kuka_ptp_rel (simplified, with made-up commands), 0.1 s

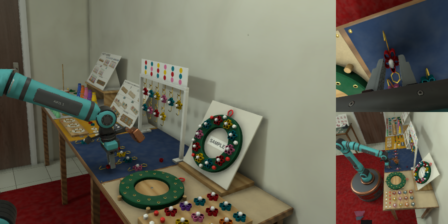R joints 11 -13 126 0 60 -7, 517 -85 39, 12 -2 -99, 7 100 -1, 26. Base. Camera 91 -1139 601, 54 80 -26, 84 -54 6

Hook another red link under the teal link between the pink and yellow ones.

PTP_REL {A1 -0.30, A2 -1.08, A3 0.22, A4 0.12, A5 -2.91, A6 0.28}
GRIP(21.8)
